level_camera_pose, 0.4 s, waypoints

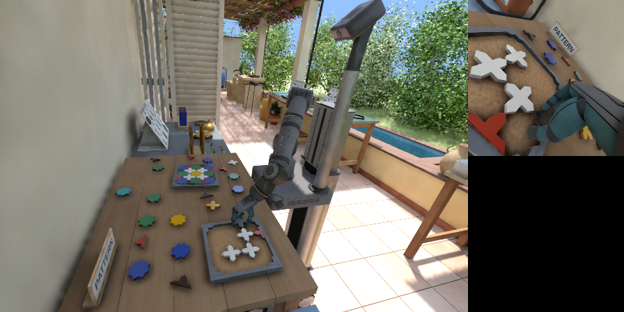R 61 537 570, -1 100 0, -97 0 -25, 20, tips 12 16 105, 13 62 106, 5 36 61. Base. Camera 561, 3 43 90, 100 -7 0
R515634392499600500403500475020t500500500i500500500m500500500 B500500500

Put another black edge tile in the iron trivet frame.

R514629394499600500403500475020i500501500m500501501
